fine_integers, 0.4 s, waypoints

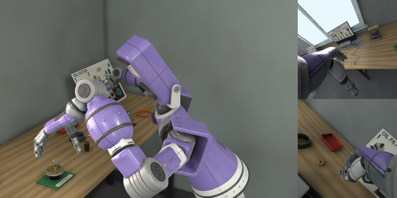R 390 -716 119, 0 0 -100, 96 -30 0, 27, tips 15 24 124, 24 65 125, 6 67 125, -10 41 58. L 463 308 380, 0 0 -100, -100 0 0, 96, tips 15 12 123, 21 -106 124, 4 -106 125, -13 -107 122. Base. Camera 267 1314 933, -7 -93 -36, -100 7 1
39024,-71609,11929,-25275,-18648,-60,2656,1485,2421,12432,2399,6502,12531,618,6653,12521,-1035,4147,5804,46337,30834,38019,22212,-22212,40,9600,1506,1204,12307,2107,-10568,12422,400,-10622,12529,-1252,-10690,12154,0,0,0

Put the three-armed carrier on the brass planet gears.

41647,-63582,15165,-25551,-18328,-11,1154,1595,4123,12021,2221,5758,12305,623,5914,12215,-1036,4264,5593,46342,30876,38018,22214,-22206,3,9600,1506,1204,12307,2107,-10568,12422,400,-10622,12529,-1252,-10690,12154,-34,-56,0
